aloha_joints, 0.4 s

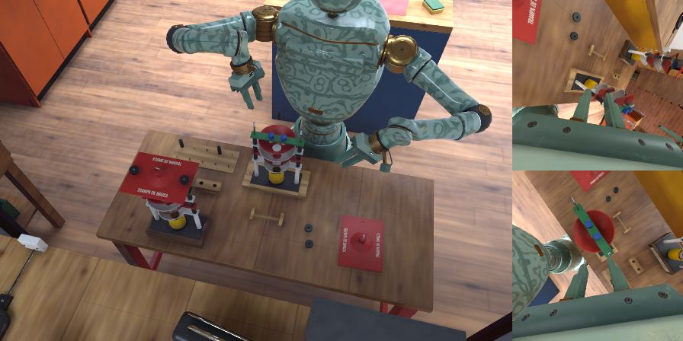R joints 104 50 -66 122 -109 115 -37, 396 -151 393, 8 29 -95, 97 -24 0, 36. L joints 64 66 -53 126 114 -71 -87, 445 172 281, 25 -64 -73, 26 -68 69, 24. Torso joints 304. Base. Camera 1258 235 1365, -52 -24 -82, -38 93 -3
[1.125, 1.154, -0.918, 2.191, 1.985, -1.235, -1.519, 0.22, 1.821, 0.873, -1.155, 2.134, -1.905, 2.002, -0.650, 0.33, 0.304, 0.000, 0.000, 0.000]

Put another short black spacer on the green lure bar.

[1.126, 1.153, -0.919, 2.191, 1.984, -1.236, -1.517, 0.22, 1.778, 1.161, -1.225, 2.104, -1.848, 2.023, -1.227, 0.33, 0.304, 0.000, 0.000, 0.000]
